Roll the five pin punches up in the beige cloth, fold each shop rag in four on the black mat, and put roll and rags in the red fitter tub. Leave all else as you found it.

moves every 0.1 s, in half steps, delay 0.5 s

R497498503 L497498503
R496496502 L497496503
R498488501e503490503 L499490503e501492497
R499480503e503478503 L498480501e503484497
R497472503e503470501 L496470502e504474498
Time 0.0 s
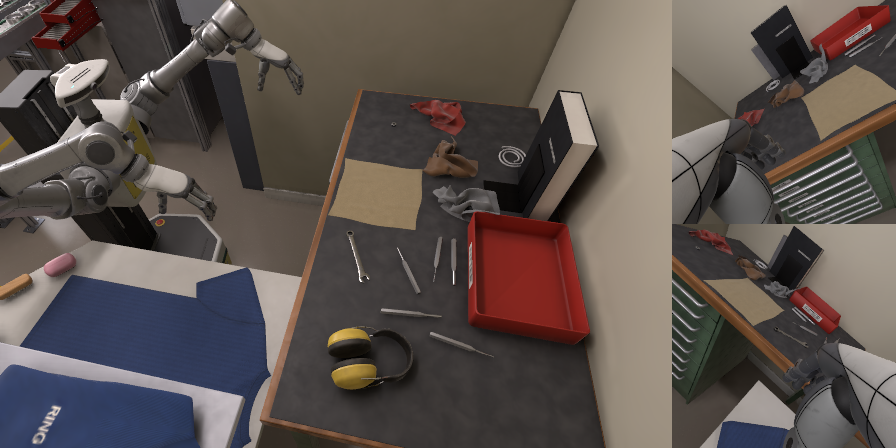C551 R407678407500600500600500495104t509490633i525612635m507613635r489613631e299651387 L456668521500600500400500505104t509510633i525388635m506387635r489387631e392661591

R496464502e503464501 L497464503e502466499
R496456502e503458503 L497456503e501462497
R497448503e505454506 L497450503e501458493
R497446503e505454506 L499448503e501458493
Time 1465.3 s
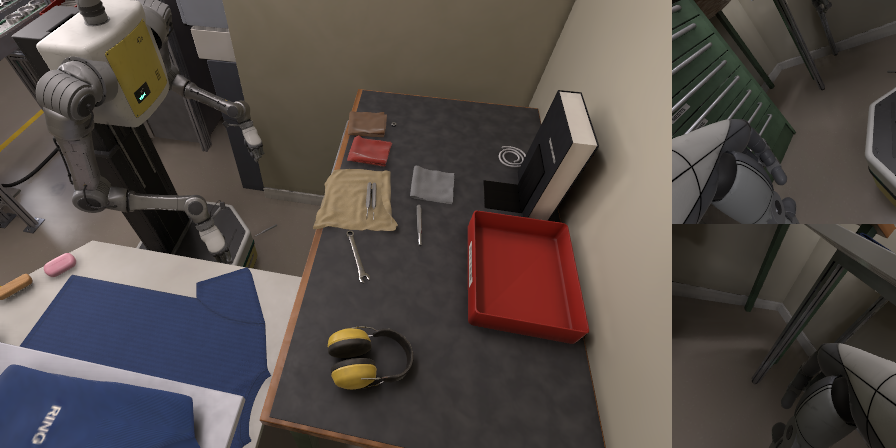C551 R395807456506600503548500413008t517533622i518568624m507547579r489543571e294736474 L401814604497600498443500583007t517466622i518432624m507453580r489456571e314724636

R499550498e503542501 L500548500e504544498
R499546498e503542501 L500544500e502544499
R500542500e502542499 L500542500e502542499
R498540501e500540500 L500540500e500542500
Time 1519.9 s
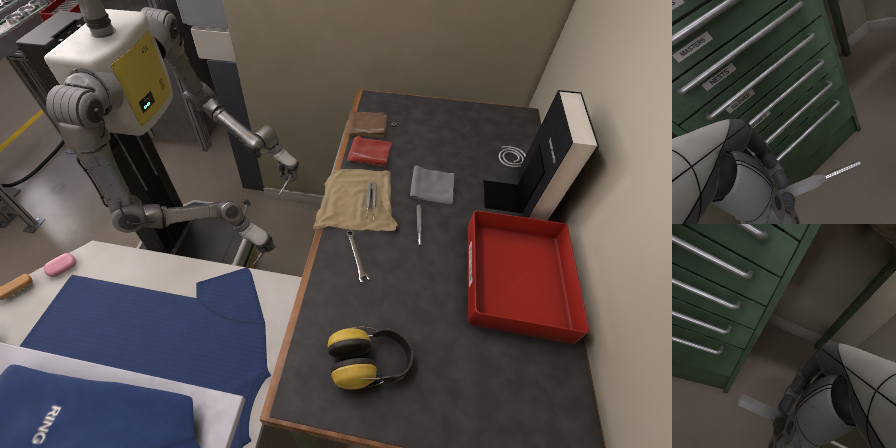C551 R427821477504600506586500449000t518539623i519561624m507548570r489546561e322746462 L444822575497600494409500542000t518460622i519438624m507452569r489455562e349741626

R500492500t498505498e502494499 L500492500t498495498e503494501
R497492499t498505498e502494499 L499492498t498495498e503494501
R497492499t498505498e500494500 L497490499t498495498e500494500
R498492501t498505498e501494502 L498490501t498495498e500494500
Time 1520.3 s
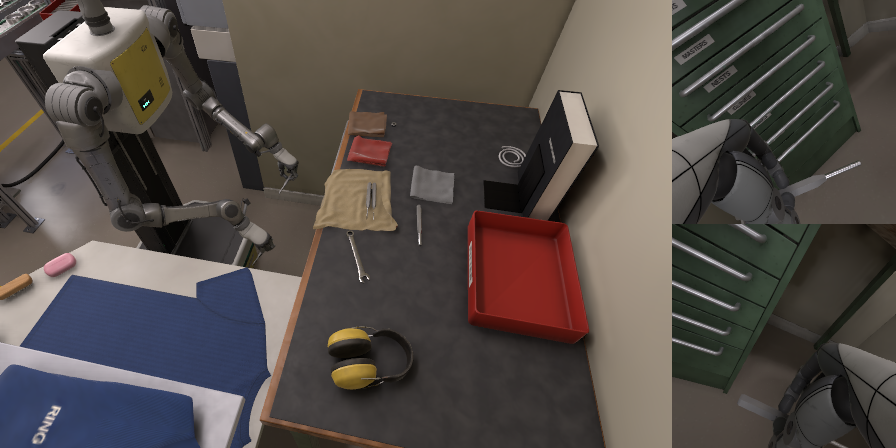C551 R426820477504600506586500449000t518539623i519561624m507548570r489546561e322745462 L443820575497600494409500542000t518460622i519438624m507452569r489455562e349740626

R500492500t498505498e503494501 L498492501t498495498e502494499
R500492500t498505498e502494499 L500494500t498495498e502494499
R499492498t498505498e502496499 L499492498t498495498e502496499
R497492499t498505498e500496500 L499492498t498495498e500496500
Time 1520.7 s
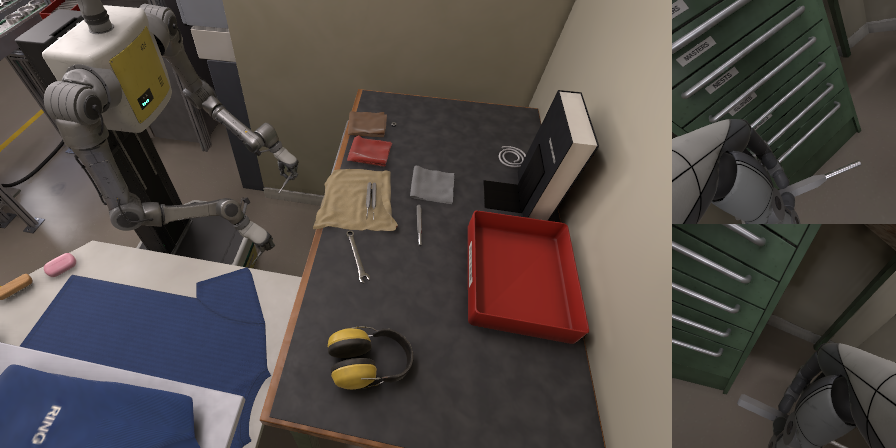C551 R426819477504600506586500449000t518539623i519561624m507548570r489546561e322744462 L444819575497600494409500542000t518460622i519438624m507452569r489455562e349738626

Rt498505498e500496500 L498492501t498495498e500496500
R498494501t498505498 L498492501t498495498e500494500
R500492500t498505498 Lt498495498e503494501
R500492500t498505498 L500494500t498495498
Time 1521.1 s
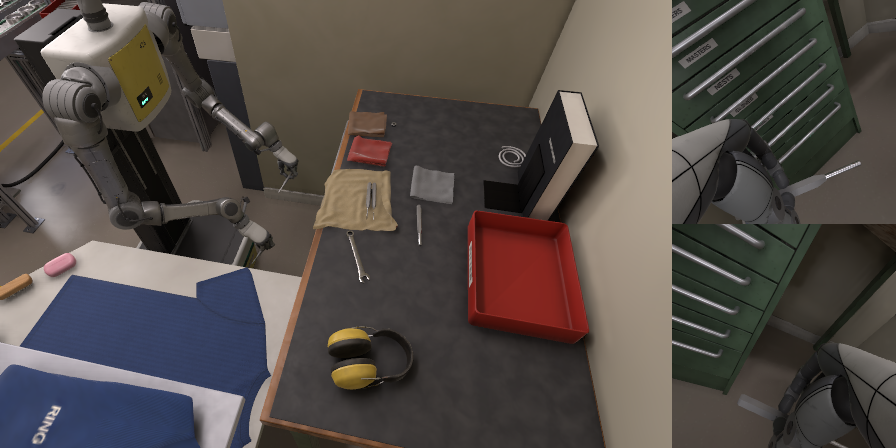C551 R427817477504600506586500449000t518539623i519561624m507548570r489546561e322742462 L444818575497600494409500542000t518460622i519438624m507452569r489455562e349737626

Rt498505498 L500492500t498495498
R497494499t498505498 L497492499t498495498
R497492499t498505498e502492499 L497494499t498495498e499494498
Rt498505498e503492501 L498494501t498495498e501492497
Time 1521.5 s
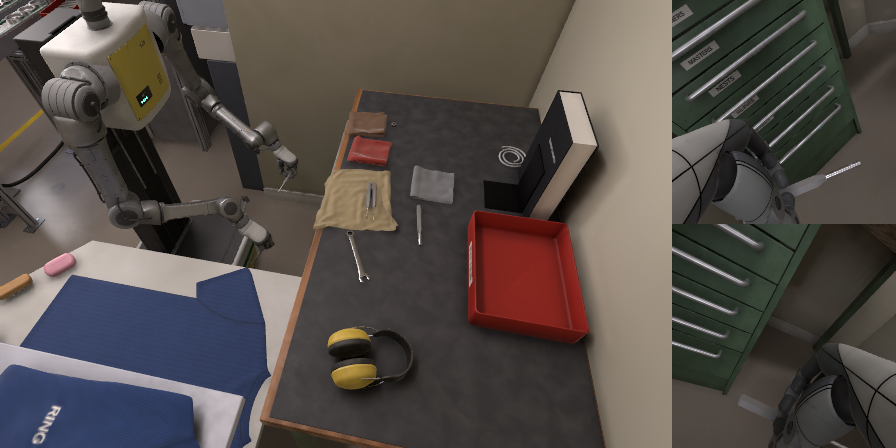C551 R427816477504600506586500449000t518539623i519561624m507548570r489546561e322741462 L444817575497600494409500542000t518460622i519438624m507452569r489455562e349736626

R500496500t498505498 L500494500t498495498e502494499
R500494500t498505498 L499494498t498495498e502496499
Rt498505498 Lt498495498e502496499
R497494499t498505498 L498494501t498495498
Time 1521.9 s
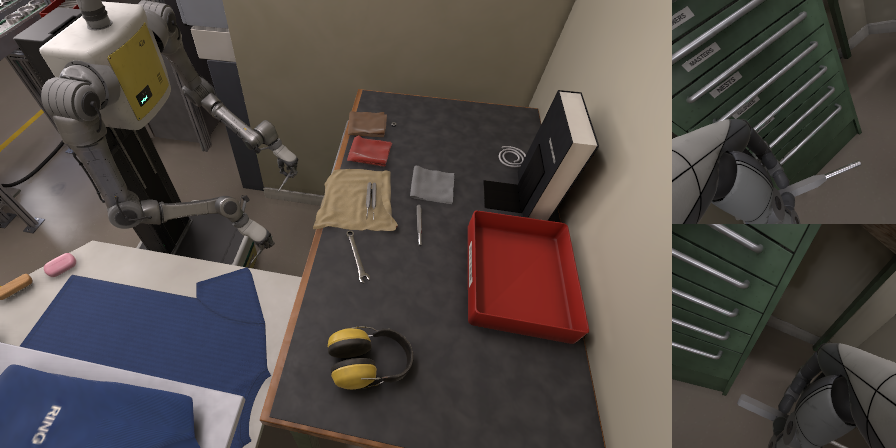C551 R426815477504600506586500448000t518539623i519561624m507548570r489546561e322741462 L443816575497600494409500542000t518460622i519438624m507452569r489455562e349736626

R498494501t498505498 L498494501t498495498
R500494500t498505498 L498492501t498495498
R500494500t498505498 Lt498495498
Rt498505498e502494499 L499496498t498495498e501494497
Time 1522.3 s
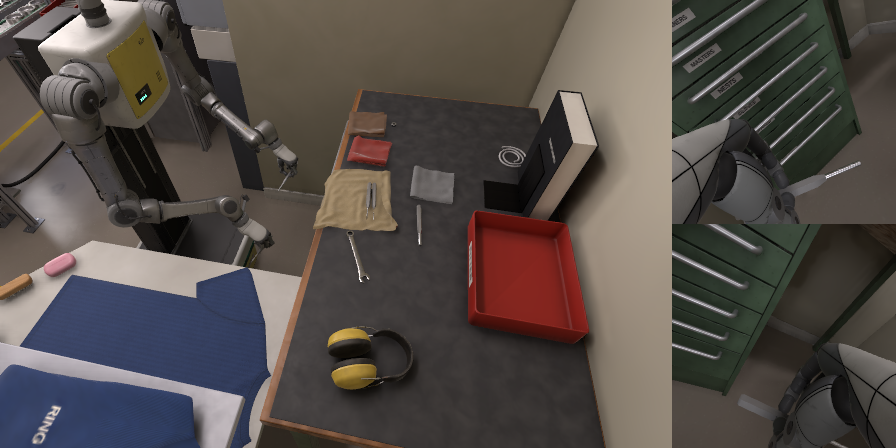C551 R427815477503600506586500449000t518539623i519561624m507548570r489546561e322740462 L444815575497600494409500542000t518460622i519438624m507452569r489455562e350734626

R497496499t498505498 L499496498t498495498e503494497
Rt498505498 L499494498t498495498e501496497
R498496501t498505498 L498494501t498495498e500498500
R498494501t498505498 L498494501t498495498e500496500
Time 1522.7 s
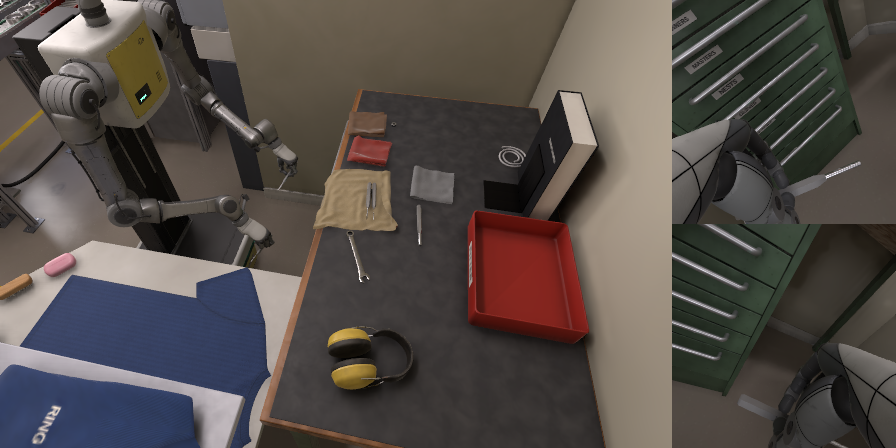C551 R427814477504600506586500449000t518539623i519561624m507548570r489546561e322740462 L444814576497600494409500542000t518460622i519438624m507452569r489455562e349734627

Rt498505498 Lt498495498e502496499
R499496498t498505498 L499496498t498495498
R499496498t498505498 Lt498495498
Rt498505498 L500494500t498495498
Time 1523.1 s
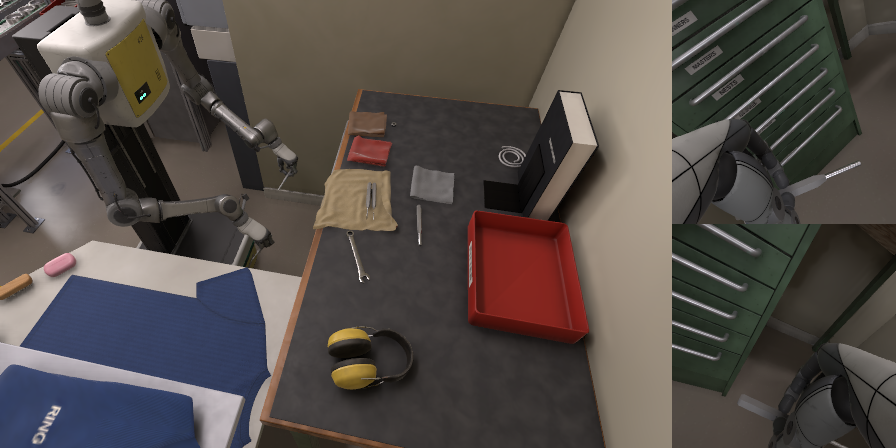C551 R427813477504600506586500448000t518539623i519561624m507548570r489546561e322738462 L444814575497600494409500542000t518460622i519438624m507452569r489455562e349733626

R498496501t498505498 Lt498495498
Rt498505498 L498496501t498495498
R500496500t498505498 Lt498495498
R499496498t498506498 Lt498495498
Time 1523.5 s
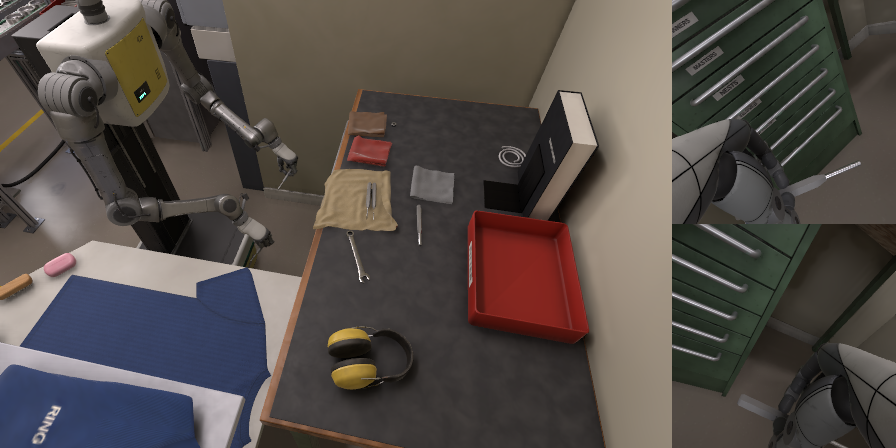C551 R427813477504600506586500449000t518539623i519561624m507548570r489546561e322738462 L444813575497600494409500542000t518460622i519438624m507452569r489455562e349733626

Rt498506498 L497496499t498495498
Rt498505498 Lt498495498
R498496501t498505498 L500496500t498495498
Rt498505498 Lt498495498
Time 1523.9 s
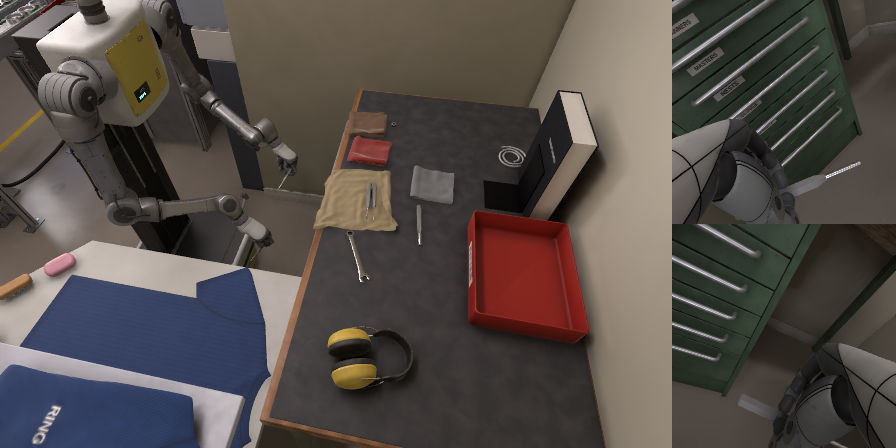C551 R427813477504600506586500449000t518539623i519561624m507548570r489546561e322738462 L444813575497600494409500542000t518460622i519438624m507452569r489455562e349733626

Rt498505498 Lt498495498
Rt498505498 Lt498495498
Rt498505498 Lt498495498
Rt498505498 L497496499t498495498
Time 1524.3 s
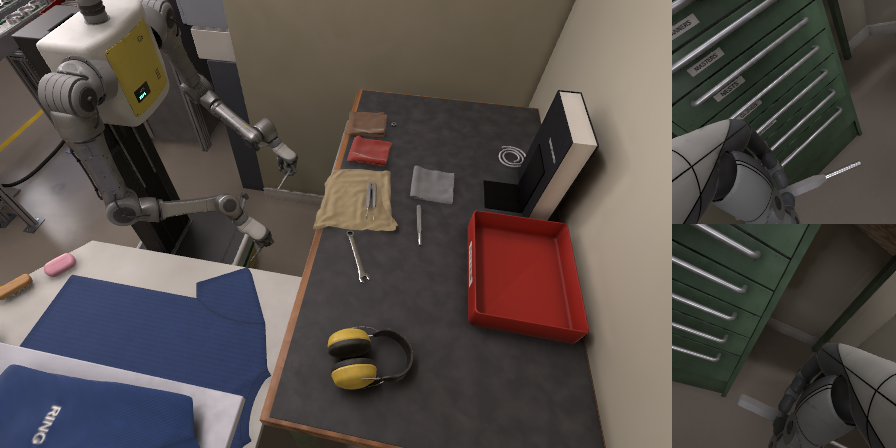C551 R427812477504600506586500449000t518539623i519561624m507548570r489546561e322738462 L444813575497600494409500542000t518460622i519438624m507452569r489455562e349733626

Rt498505498 Lt498495498
Rt498505498 Lt498495498
Rt498505498 Lt498495498
Rt498505498 Lt498495498
Rt498505498 Lt498495498
Rt498505498 Lt498495498
R500494500t498505498e507492490 L501494497t498495498
R502490499t498505498e510492482 L506490493t498495498
R504488498499498498500t498505498 L508486490t498495498
R505484498t498505498 L509484487499498498500t498495498
R508478498500498500500t498505498 L512478483t498495498
R510476498500496500500t498505498 L515476480t498495498
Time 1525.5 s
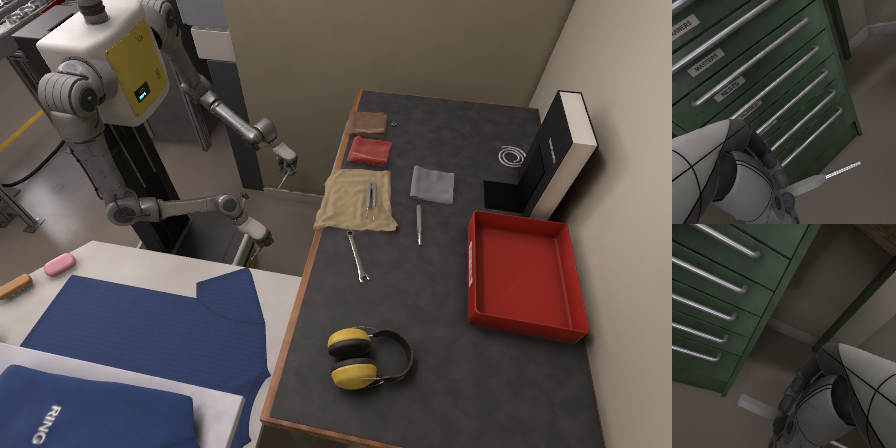C551 R427812477504600506586500448000t518539623i519561624m507548570r489546561e322737461 L444812575497600494409500542000t518460622i519438624m507452569r489455562e349732626

R512472497t498505498 L518472476500498500500t498495498
R513468499500496500500t498505498 L519468474t498495498
R514464498499496498500t498505498 L521462473499498498500t498495498
R514462498499496498500t498505498 L523460469499496498500t498495498
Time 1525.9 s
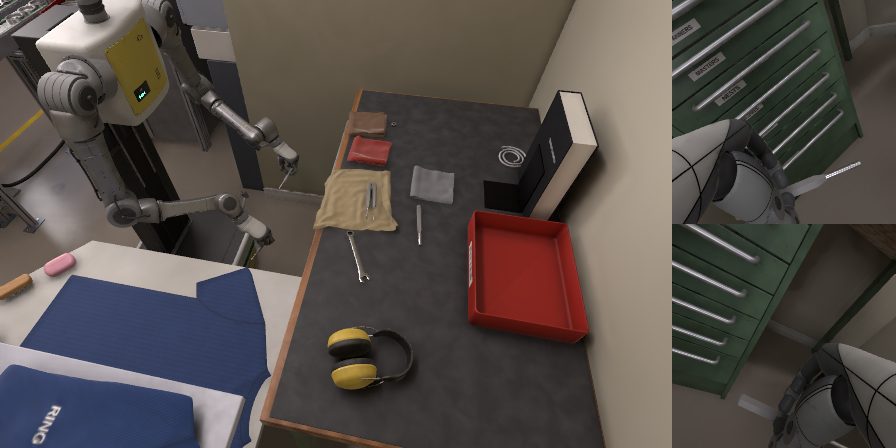C551 R428809477504600506586499449000t518539623i519561624m507548570r489546561e323737459 L446810573497600494409500541000t518460622i519438624m507452569r489455562e351733624

R514460498500494500500t498505498 L523460469t498495498
R516460497500494500500t498506498e515496480 L522458470499498498500t498495498
R517458499499496498500t498506498e518496481 L522456470499498498500t498495498
R516458497499496498500t498505498 L521458473t498495498
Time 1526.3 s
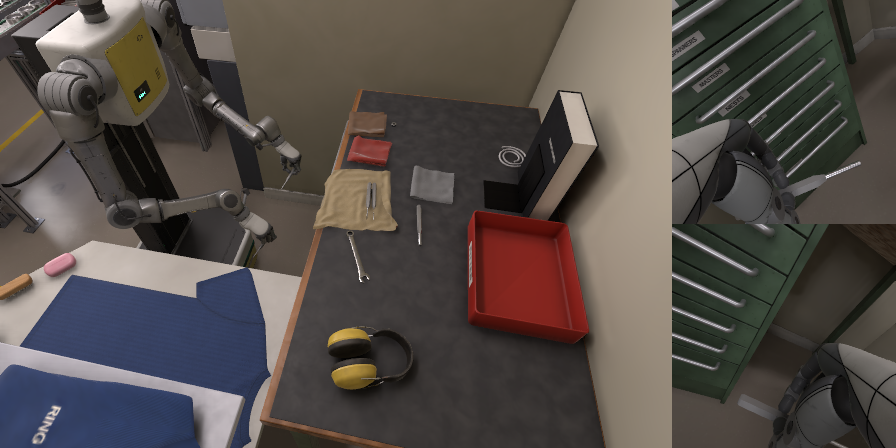C551 R431803476504600506588499452000t518539623i519561624m507548570r489546561e325736457 L450804568498600493408500540000t518460622i519438624m507452569r489455562e354733622

R514458498499494498500t498505497 L521456473499496498500t498495498
R516456497t498505497 L519456474t498495498
R517456499499496498500t498505498 L519456474499498498500t498495498
R514456498499494498500t498506498 L520456476499498498500t498495498
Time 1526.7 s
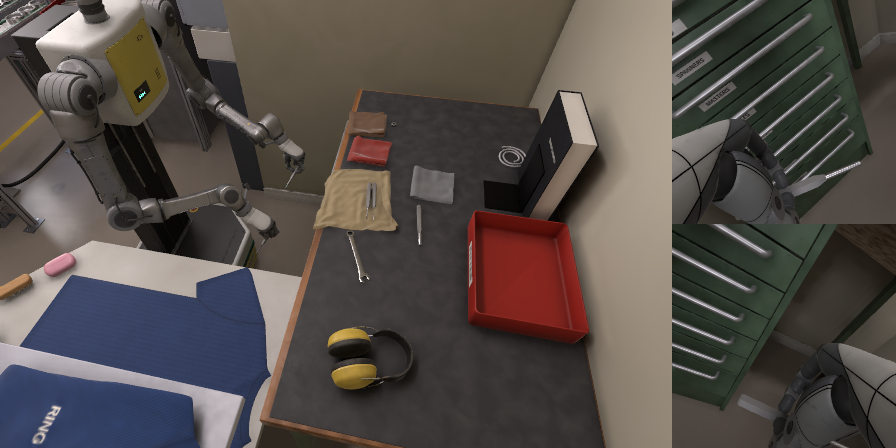C551 R434795476505600506589498455000t518539623i519561624m507548570r489546561e327736453 L455795561499600493408502538000t518460622i519438624m507452569r489455562e358734617

R514456498t498506498 L518456476499496498500t498495498
R516454497499496498500t498506498 L516454477499496498500t498495498
R517454499499494498500t498506498 L517454479499496498500t498495498
R514456498499494498500t498506498e523492483 L515454480501496497500t498495498
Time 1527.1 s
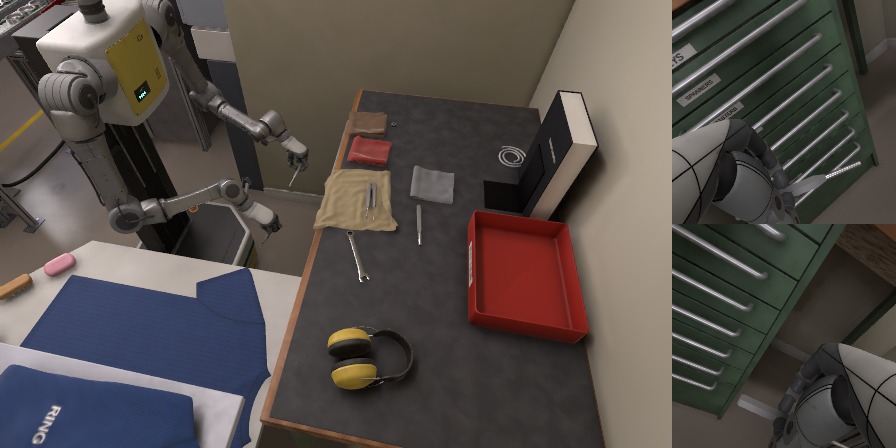C551 R438786475506600505591497458000t518539622i519561624m507548570r489546561e330735451 L460786555500600492407503536000t518460622i519438624m507452569r489455562e362735614

R514454498498496496500t498506498e523492483 L513452481500496496500t498495498
R515452500498496496500t498506498 L513452481t498495498
R513450499498496496500t498506498 L512450483498496496500t498495498
R515448500500496496500t498506498 L512450483500496496500t498495498
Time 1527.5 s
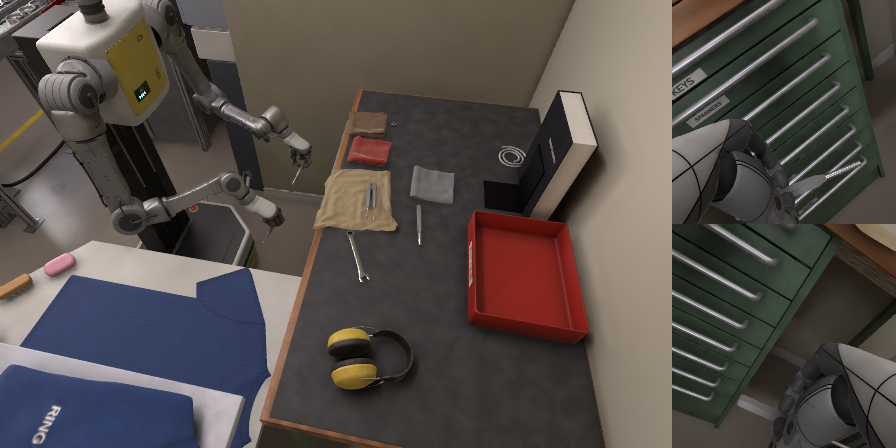C551 R442777474507600505592496462000t518539623i519561624m507548570r489546561e334734448 L464777550501600491406504534000t518460622i519438624m507452569r489455562e366735610

R513450499498496496500t498506498 L510450484500496496500t498495498
R513448499498496496500t498506498 L509448485500496496500t498495498e523494487
R513446500498496496500t498506497 L509446485500496496500t498495498e532490503
R513448500500496496500t498506497 L507448486498496496500t498495498e540486510
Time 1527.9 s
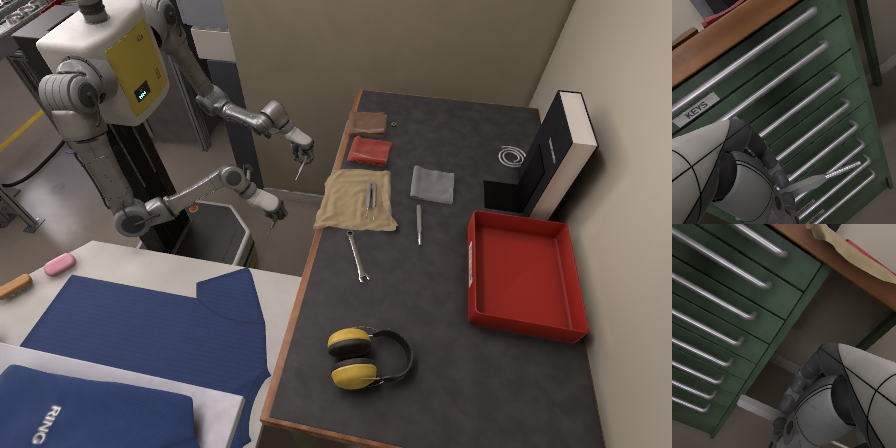C551 R446767474509600504593493465000t518539623i519561624m507548570r489546561e338733445 L468767546504600491405506531000t518460622i519438624m507452569r489455562e370735606

R514446498500496496500t498506497 L509446487498496496500t498495498e536490501
R514446498499496498500t498506498 L508446488t498495498
R513446499499496498500t498506498 L509444485501498497500t498495498
R514444498501496497500t498506498e534486487 L509446487500496496500t498495498
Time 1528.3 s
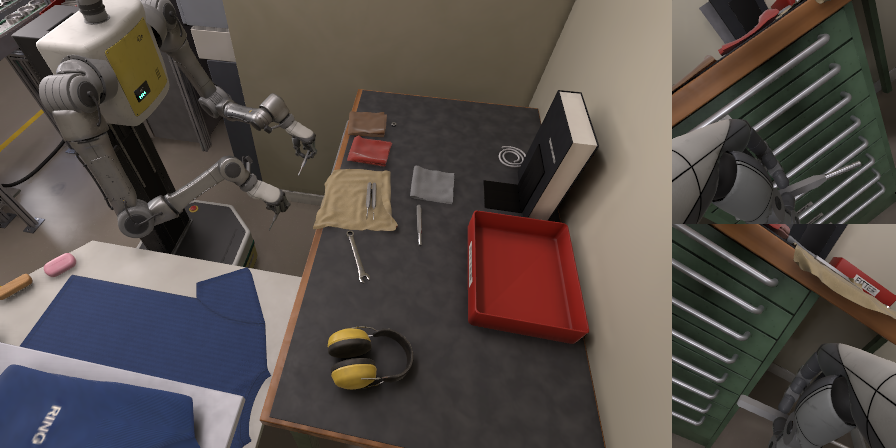C551 R449756474512599503594490468000t518539623i519561624m507548570r489546561e342731444 L470756542508599491404510528000t518460622i519438624m507452569r489455562e375733604

R514446498499496498500t498506498e535484486 L509446487498496496500t498495498
R515446500499496498500t498506498e537484490 L509446485t498495498e535486484
R517446499499496498500t498506498e538484491 L509446487500498500500t498495498e543482493
R517448499t498506498e539484493 L510448489500498500500t498495498e548480498
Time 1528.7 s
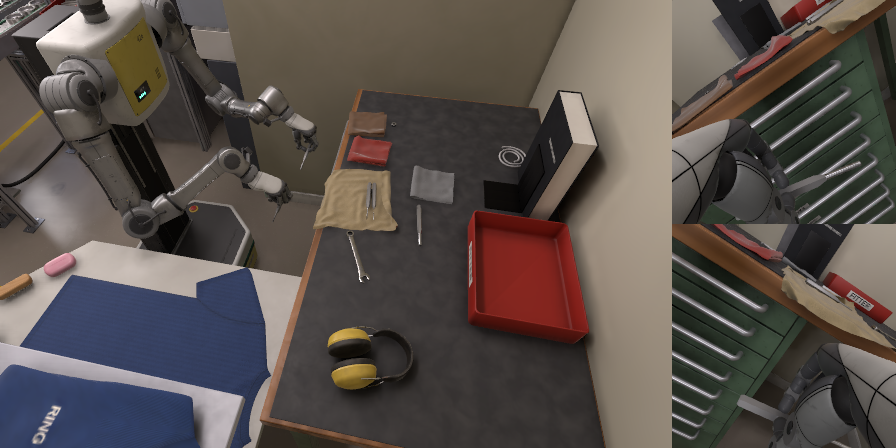C551 R452745473514599504595488471000t518539623i519561624m507548570r489546561e348729442 L472745539510599491404512525000t518460622i519438624m507452569r489455562e382731602

R519448498502498499500t498506497 L511448486498498501500t498495498e550476499
R519450498502496499500t498506497 L513450485t498495498e546476490
R521450497501496502500t498506497 L516450486t498495498e542478481
R522450494501498502500t498506498e548468480 L515452484499500503500t498495498e540478477
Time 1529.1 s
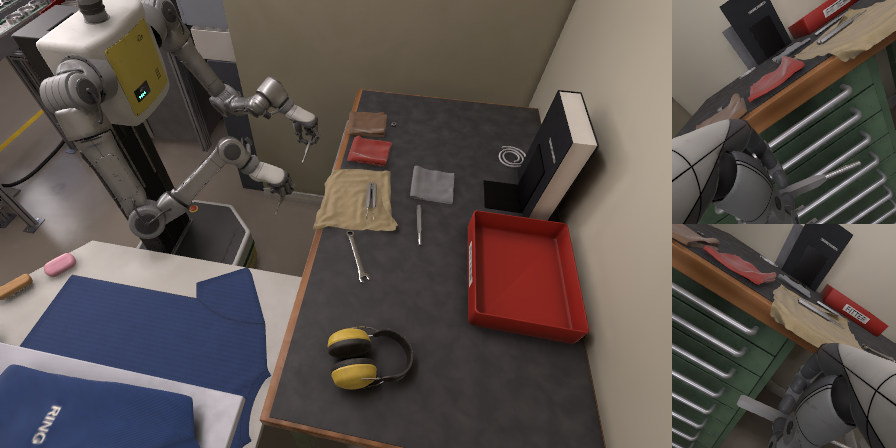C551 R456733473516599504596486474000t518539623i519561624m507548570r489546561e356726439 L475733536512599491404514523000t518460622i519438624m507452569r489455562e389729599

R524452495501498502500t498506498e547464478 L518452485497500503500t498495498
R526454495502496504500t498506498 L519454485497500503500t498495498
R526456495t498506498 L518458485499500503500t498495498
R524460495503498501500t498506498 L517462488499500503500t498495498
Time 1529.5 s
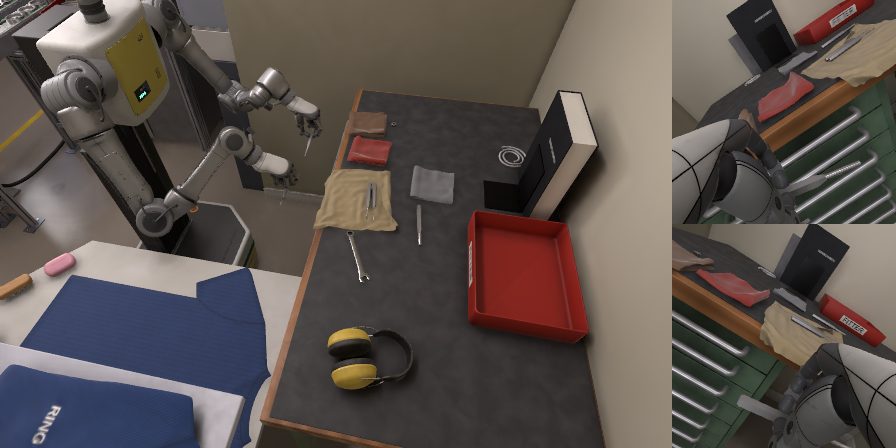C551 R461723472516599505596486476000t518539622i519561624m507548570r489546561e364722438 L478723533512599490403514522000t518460622i519438624m507452569r489455562e398724597

R521466497503498501500t498506498 L516466491499500503500t498495498e542470501
R518472496501498502500t498506498 L512470492499500503500t498495498e542468514
R514476498t498506498 L510476493499500503500t498495498e531474506
R511480499501500502500t498506497 L508480494t498495498
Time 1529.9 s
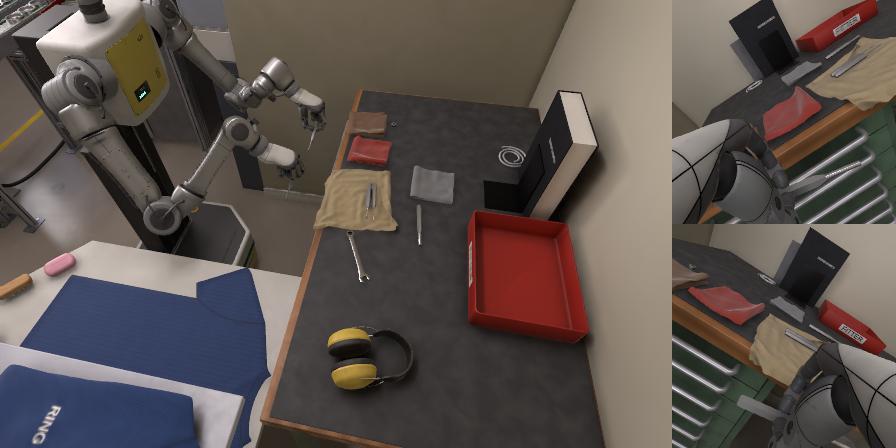C551 R467713471513599506597489478000t518539623i519561624m507548570r489546561e374715435 L482713530509599489403512521000t518460622i519438624m507452569r489455562e407719592

R508484498t498506497 L505484496t498495498
R505488498t498506497 L504488498t498495498
Rt498506498 L500492500498500501500t498495498
Rt498506498 L498496501t498495498
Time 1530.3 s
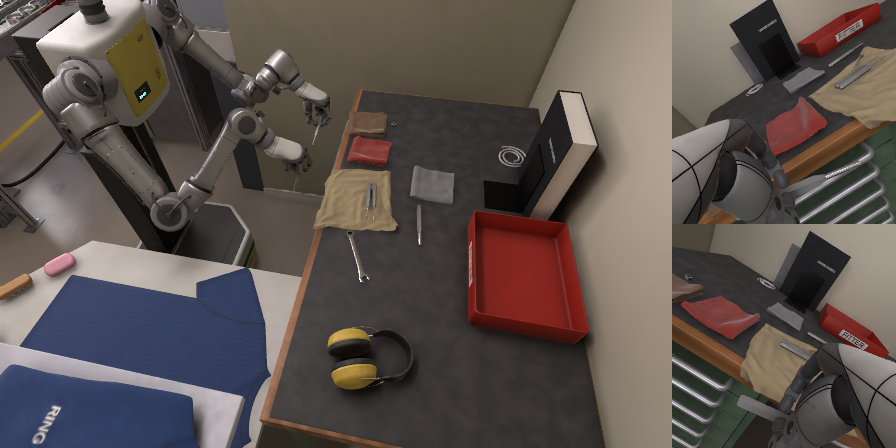C551 R471707470512599508597490479000t518539623i519561624m507548570r489546561e380711435 L486707527507599488403510521000t518460622i519438624m507452569r489455562e414713592

Rt498506498 Lt498495498
Rt498506498 Lt498495498
Rt498506498 Lt498495498
Rt498506498 Lt498495498
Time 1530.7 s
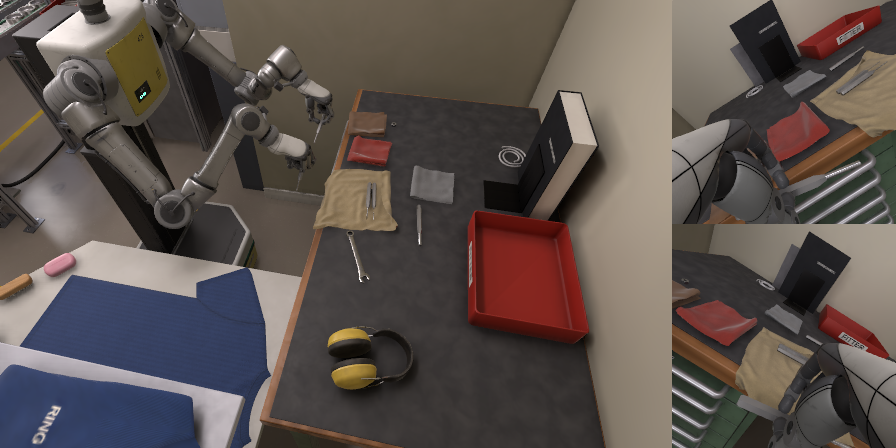C551 R473704470511599508597491479000t518539622i519561624m507548570r489546561e382709435 L487704526506599488403509522000t518460622i519438624m507452569r489455562e416711591

R497496503t498506498 Lt498495498
R495496504t498506497 L496498502t498495498
Rt498506497 Lt498495498
Rt498506497 Lt498495498
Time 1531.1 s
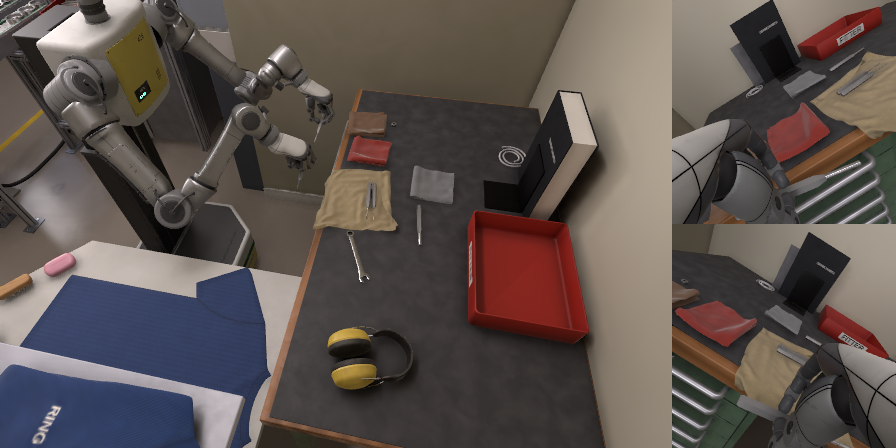C551 R473704470511599508597491479000t518539623i519561624m507548570r489546561e382709435 L487704526506599487403509521000t518460622i519438624m507452569r489455562e416711591

Rt498506498 Lt498495498
Rt498506498 Lt498495498
Rt498506498 Lt498495498
Rt498506498 Lt498495498 B501499500
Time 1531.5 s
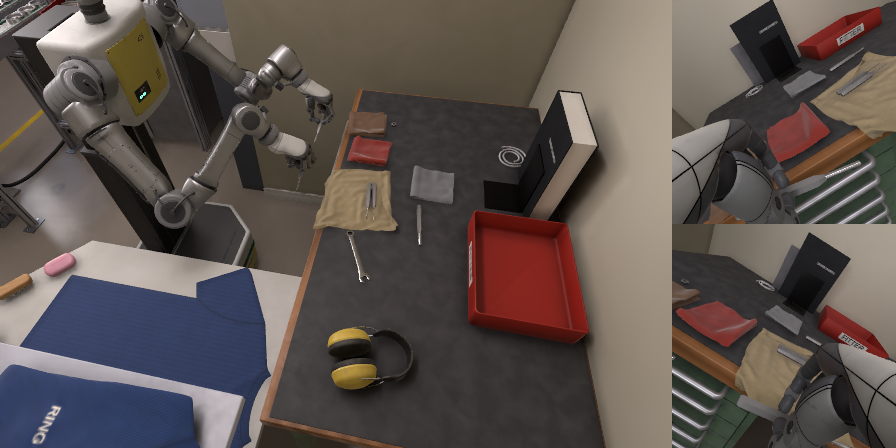C551 R473704470511599508597491479000t518539623i519561624m507548570r489546561e382710435 L487705526506599487403509521000t518460622i519438624m507452569r489455562e416712591

Rt498506498 Lt498495498 B502499500
Rt498506498 L498496501t498495498 B503498500
Rt498506498 Lt498495498 B505497500
Rt498506498 Lt498495498 B506497500
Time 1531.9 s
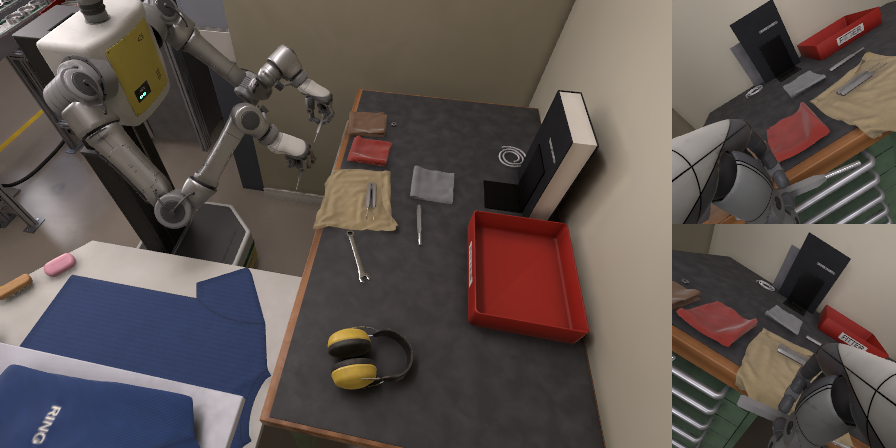C551 R473704470511599508597491479000t518539623i519561624m507548570r489546561e382710435 L487705526506599487403509521000t518460622i519438624m507452569r489455562e416712591

Rt498506497 Lt498495498 B507497500
Rt498506497 Lt498495498 B507496500
Rt498506497 Lt498495498 B508495500
Rt498506498 Lt498495498 B509494500
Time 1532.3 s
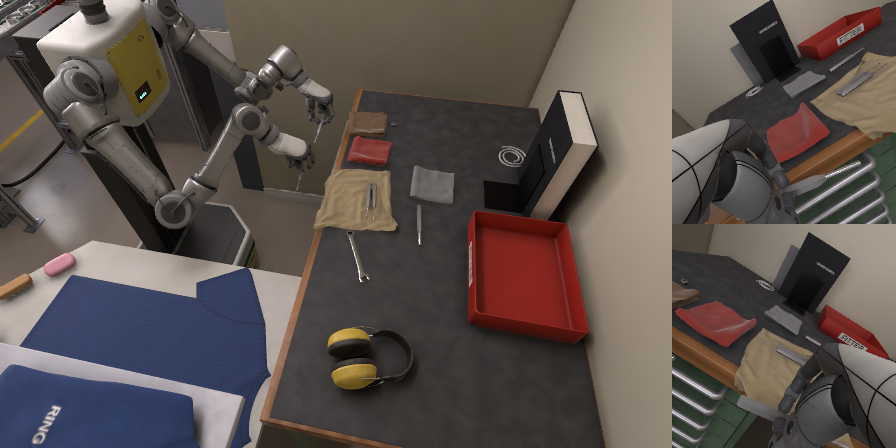C551 R474704469511599508597491479000t518539623i519561624m507548570r489546561e383710434 L488704526506599487403509521000t518460622i519438624m507452569r489455562e417712590

Rt498506498 Lt498495498 B510494500
Rt498506498 Lt498495498 B511494500
Rt498506498 Lt498495498 B512493500
Rt498506498 Lt498495498 B512493500
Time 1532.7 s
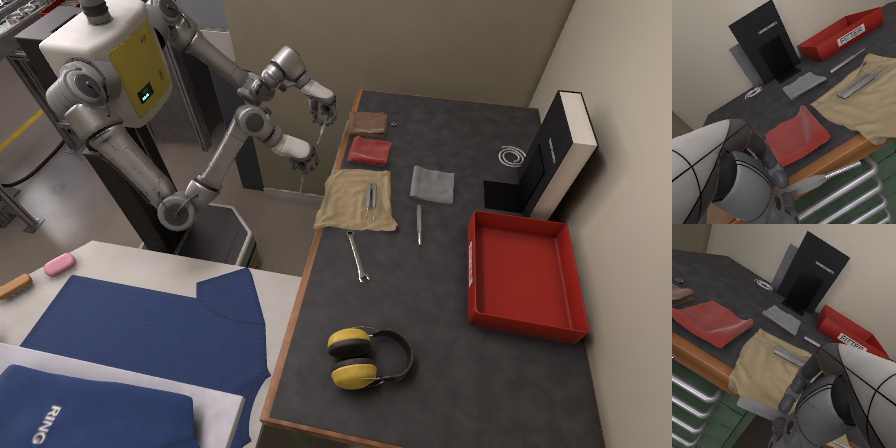C551 R477704467511599508597491479000t518539622i519561624m507548570r489546561e386710432 L491704523506599487403509521000t518460622i519438624m507452569r489455562e420712588

Rt498506498 Lt498495498 B513493500
Rt498506498 Lt498495498 B513492499
Rt498506497 Lt498495498 B514492500
Rt498506497 Lt498495498 B514492500
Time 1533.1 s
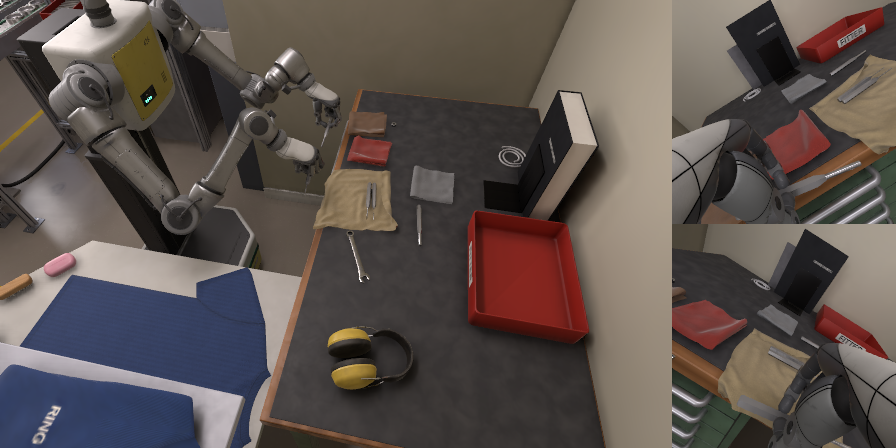C551 R481704464511599508597491479000t518539623i519561624m507548570r489546561e390710428 L495704520506599487403509521000t518460622i519438624m507452569r489455562e424712584

Rt498506497 Lt498495498 B514491500
Rt498505498 Lt498495498 B514491500
Rt498505498 Lt498495498 B515492500
Rt498506498 Lt498495498 B515492499
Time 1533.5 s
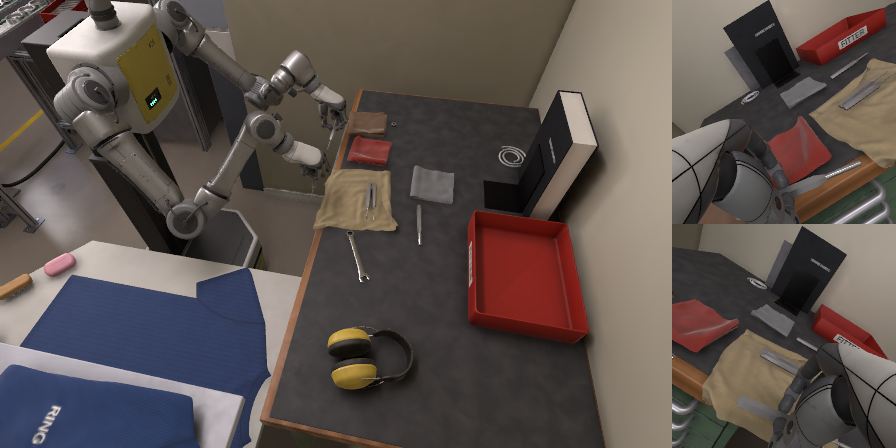C551 R485704459511599508597491479000t518539623i519561624m507548570r489546561e395710424 L499704515506599487403509522000t518460622i519438624m507452569r489455562e429712580

Rt498506498 Lt498495498 B515491500
Rt498506498 L498498501t498495498 B514491500
Rt498506498 Lt498495498 B514492500
Rt498506498 Lt498495498 B514492500
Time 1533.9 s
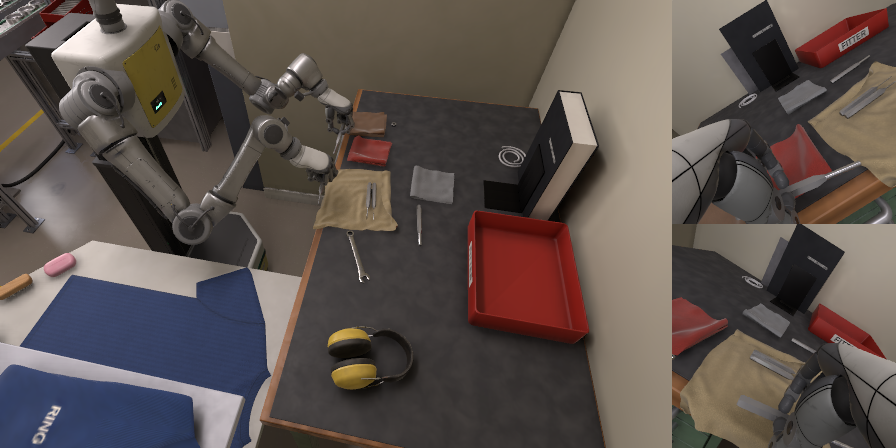C551 R491704454511599508597491479000t518539622i519561624m507548570r489546561e401710419 L505704511506599487403509522000t518460622i519438624m507452569r489455562e434712575

Rt498506498 Lt498495498 B514492500
Rt498506498 Lt498495498 B513492500
Rt498506497 Lt498495498 B513493500
Rt498506497 Lt498495498 B512493500
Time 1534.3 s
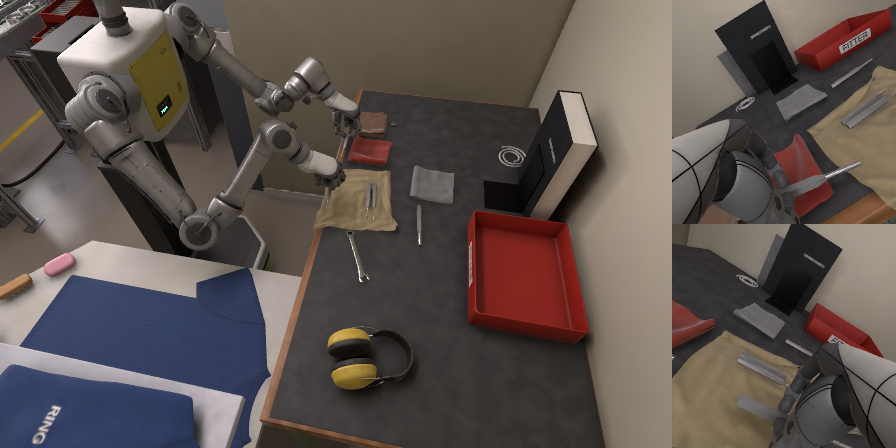C551 R496704449511599508597491479000t518539623i519561624m507548570r489546561e406710414 L511705505506599487403509522000t518460622i519438624m507452569r489455562e440712570

Rt498506497 Lt498495498 B512493499
Rt498505498 Lt498495498 B511494500
Rt498505498 Lt498495498 B510494500
Rt498506498 Lt498495498 B509494500
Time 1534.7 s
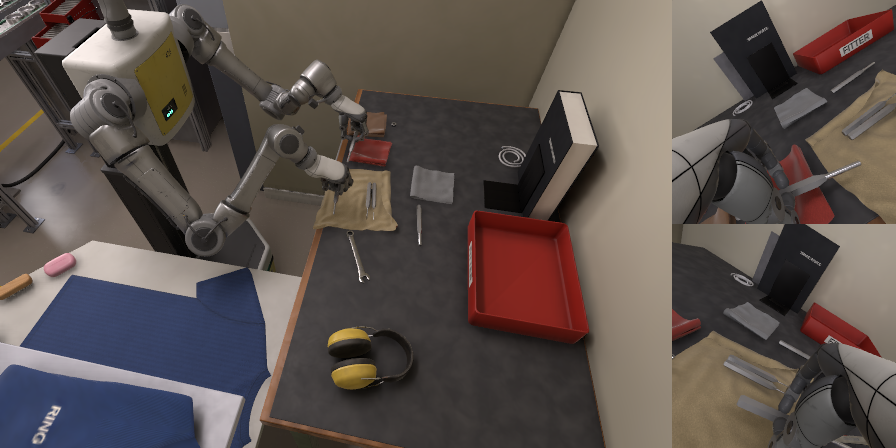C551 R502704444511599508597491479000t518539623i519561624m507548570r489546561e411710409 L516704500506599487403509522000t518460622i519438624m507452569r489455562e445712566

Rt498506498 Lt498495498 B508495500
Rt498506498 Lt498495498 B507496500
Rt498506498 Lt498495498 B506497500
Rt498506498 Lt498495498 B505497500
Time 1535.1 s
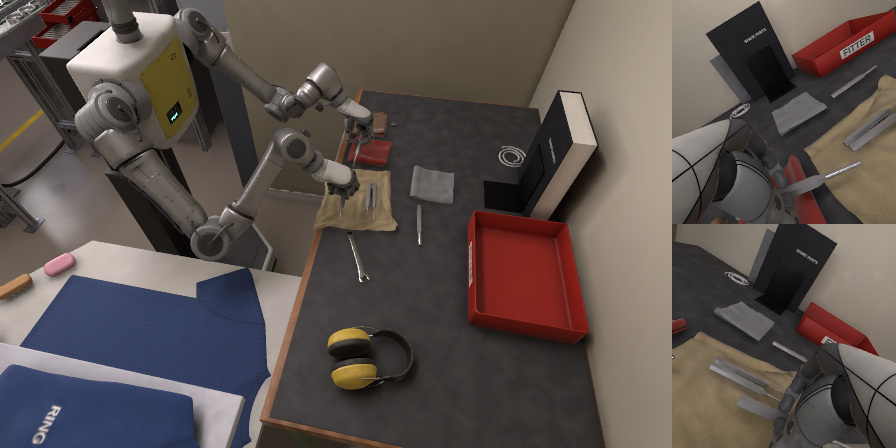C551 R506704441511599508597491479000t518539622i519561624m507548570r489546561e415710406 L520704497506599487403509522000t518460622i519438624m507452569r489455562e449712562

Rt498506498 Lt498495498 B505497500
Rt498506498 Lt498495498
Rt498506498 Lt498495498 B502499500
Rt498506497 Lt498495498
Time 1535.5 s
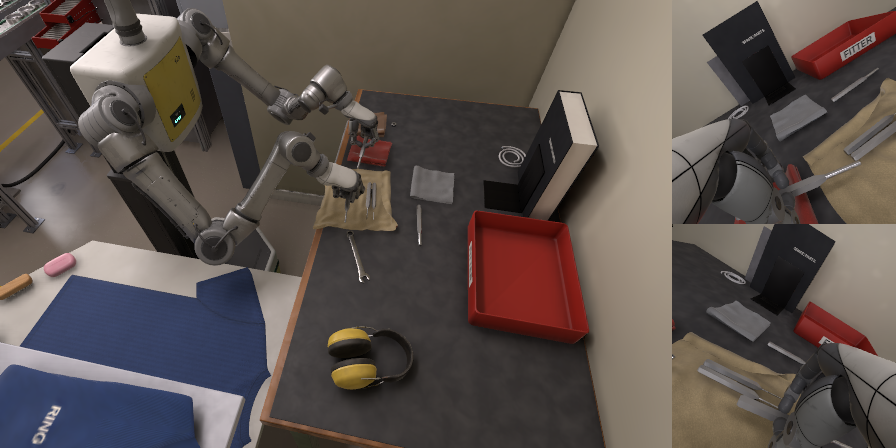C551 R509704438511599508597491479000t518539623i519561624m507548570r489546561e418710403 L523704494506599487403509522000t518460622i519438624m507452569r489455562e452712560

Rt498505497 Lt498495498
R498498501t498505497 Lt498495498
Rt498506498 Lt498495498
Rt498506498 Lt498495498
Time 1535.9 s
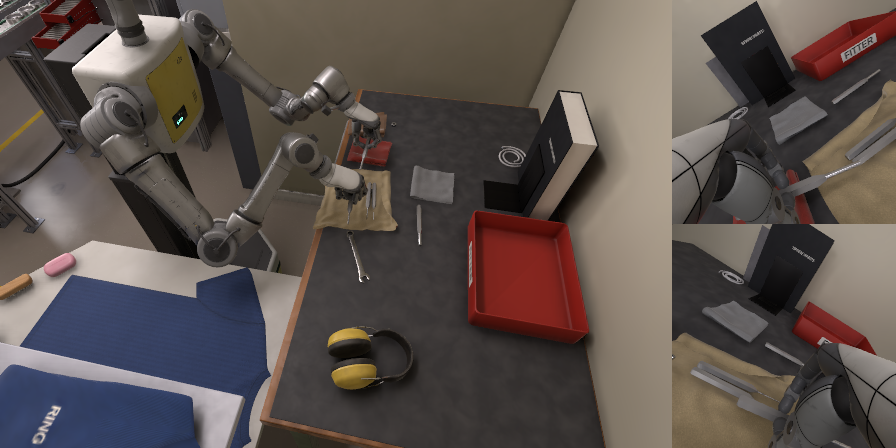C551 R510704437511599508597491479000t518539623i519561624m507548570r489546561e419710402 L524705493506599487403508522000t518460622i519438624m507452569r489455562e453712559

Rt498506498 Lt498495498
Rt498506498 Lt498495498
Rt498506498 Lt498495498
Rt498506498 Lt498495498
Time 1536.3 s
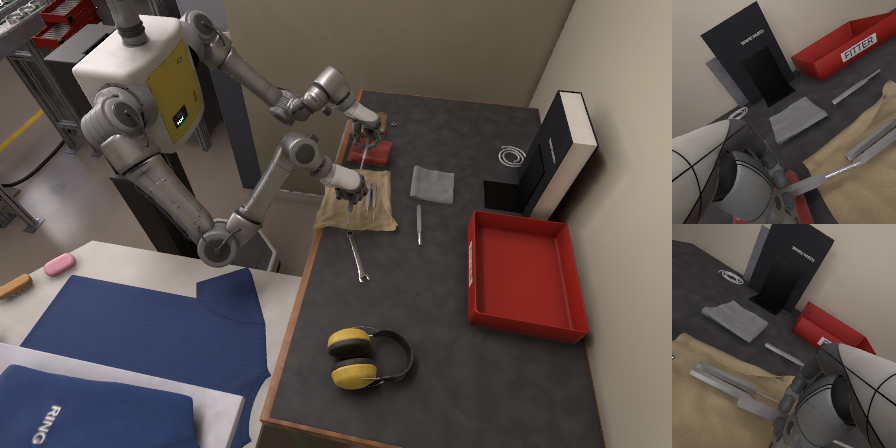C551 R510704437511599508597491479000t518539622i519561624m507548570r489546561e419710402 L524704493506599487403509522000t518460622i519438624m507452569r489455562e453712558

Rt498506498 Lt498495498
Rt498506498 Lt498495498
R499498503t498506498 Lt498495498
R500498504t498506498 L498498505t498495498
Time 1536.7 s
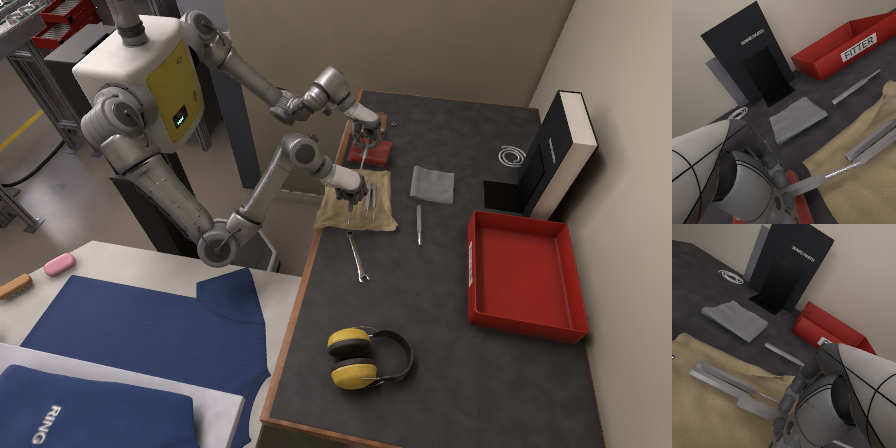C551 R510704437511599508597491479000t518539623i519561624m507548570r489546561e419710402 L524704493506599487403509522000t518460622i519438624m507452569r489455562e453712558

R502498508t498506498 L499498507t498495498
R503500512499500503500t498506497 L500498509498498501500t498495498
R505502515499502503500t498506497 L501496513t498495498
R507502516499502503500t498505497 L502496514498498501500t498495498
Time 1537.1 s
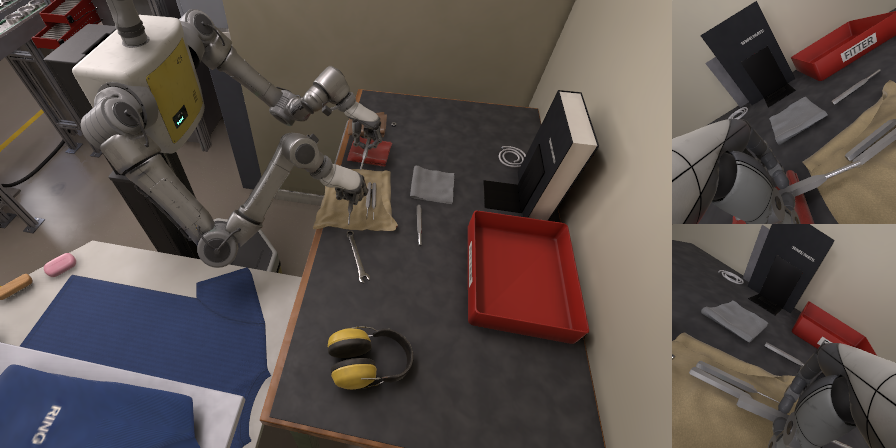C551 R510704437511599508597491479000t518539623i519561624m507548570r489546561e419710402 L524704493506599487403509522000t518460622i519438624m507452569r489455562e453712558

R508502518t498505498 L503498516496498502500t498495498
R509504520499502503500t498506498 L502498519496498502500t498495498
R511504524499502503500t498506498 L502498519498498501500t498495498
R511504524499500503500t498506498 L503498521498498501500t498495498
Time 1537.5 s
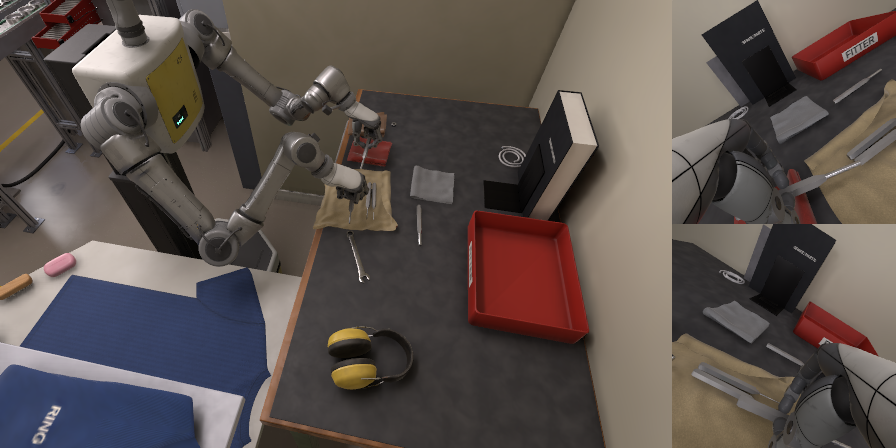C551 R511705439510599508597492479000t518539622i519561624m507548570r489546561e421709404 L525704495506599487403508521000t518460622i519438624m507452569r489455562e453712559

R511504524500500504500t498506498 L503498521496496502500t498495498
R511504524500502504500t498506498 L502496519t498495498
R511504524499502503500t498506498 L504496518498498501500t498495498
R510504522499502503500t498506498 L505496520497498503500t498495498
